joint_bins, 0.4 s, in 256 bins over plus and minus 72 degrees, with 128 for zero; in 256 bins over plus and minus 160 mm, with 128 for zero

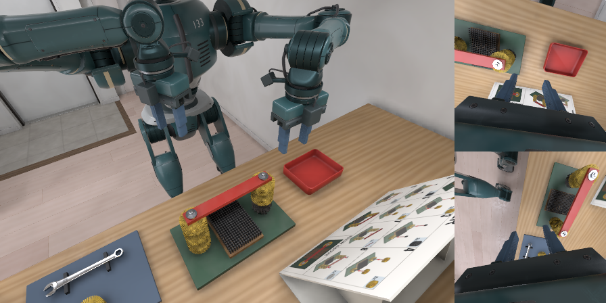R joints 116 40 -95 116 -68 92 -44, 371 -129 281, 0 0 -100, 87 49 0, 51. L joints 95 28 -86 87 -86 97 -119, 500 113 219, -1 0 -100, -4 100 0, 52. Torso joints 370. Base. Camera 804 -205 571, -68 32 -66, 48 88 -6

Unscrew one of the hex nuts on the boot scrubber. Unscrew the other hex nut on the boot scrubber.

131 127 118 120 127 123 189 92 128 107 128 111 127 128 134 94 128 128 128 128
